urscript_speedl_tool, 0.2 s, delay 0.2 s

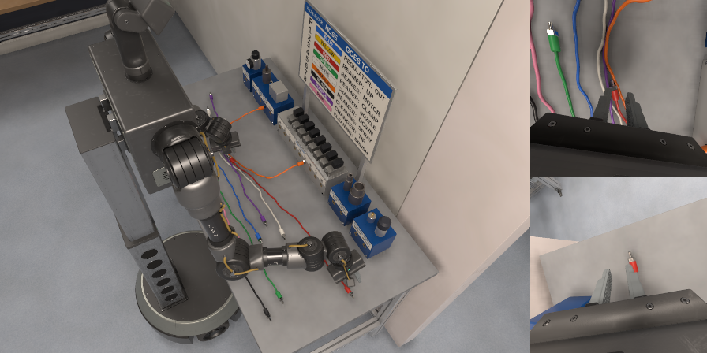R 295 1372 543, 39 90 -16, -85 29 -44, 26. L -144 1374 1099, 10 95 29, 97 -16 18, 26. Base. Camera 1437, 0 82 58, 100 0 0

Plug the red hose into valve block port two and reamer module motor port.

speedl(in_tool([0.002, -0.001, 0.001, 0.00, -0.01, 0.01]), a=5) # right
rq_move(196) # right
speedl(in_tool([0.000, -0.002, 0.001, 0.00, 0.00, 0.00]), a=5) # left
rq_move(196) # left
set_base([0.000, 0.000, 0.00])
